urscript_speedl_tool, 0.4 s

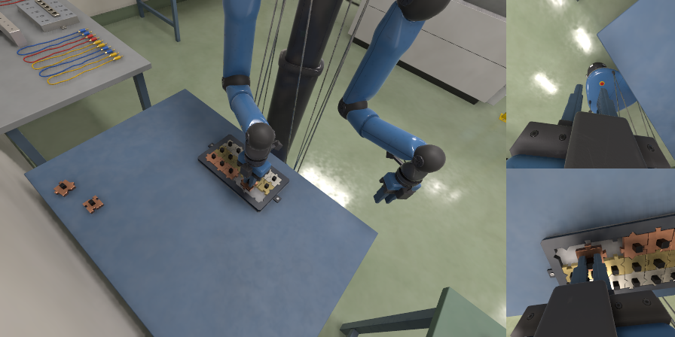R 80 727 459, -1 100 0, -76 -1 65, 13. L 527 703 408, 0 100 0, -100 0 -4, 28. Base. Camera 791, 10 81 57, 99 -12 0

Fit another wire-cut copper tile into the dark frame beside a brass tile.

speedl(in_tool([-0.002, -0.002, 0.027, 0.02, -0.01, 0.01]), a=5) # right
rq_move(255) # right
speedl(in_tool([0.000, 0.000, 0.000, 0.00, 0.00, 0.00]), a=5) # left
rq_move(180) # left
set_base([0.000, 0.000, 0.000])
